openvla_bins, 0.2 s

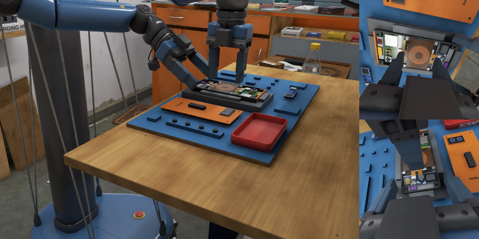R 56 -107 850, 70 70 -13, -50 34 -80, 94. L 113 -107 814, -2 91 40, -86 -22 46, 58. Base. Camera 296, 2 -91 -40

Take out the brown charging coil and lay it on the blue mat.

128 134 131 128 129 127 255 128 128 128 128 128 128 156 128 128 128
